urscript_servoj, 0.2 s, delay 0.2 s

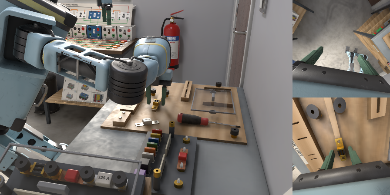R joints 105 52 -75 114 -99 96 2, 472 -242 831, 0 -1 -100, 85 -52 1, 44. L joints 13 120 34 113 121 -90 37, 418 369 1046, 0 0 -100, 0 -100 0, 110. Torso joints 342. Base. Camera 128 -1147 1255, 29 87 -39, 95 -32 0
servoj([1.8270, 0.8993, -1.3157, 1.9950, -1.7328, 1.6692, 0.0436]) # right
rq_move(154) # right
servoj([0.2255, 2.0952, 0.6021, 1.9681, 2.1122, -1.5729, 0.6400]) # left
rq_move(0) # left
set_torso([0.342])
set_base([0.000, 0.000, 0.0000])

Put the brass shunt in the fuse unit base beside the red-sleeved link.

servoj([1.8241, 0.9050, -1.3124, 1.9978, -1.7314, 1.6610, 0.0405]) # right
rq_move(221) # right
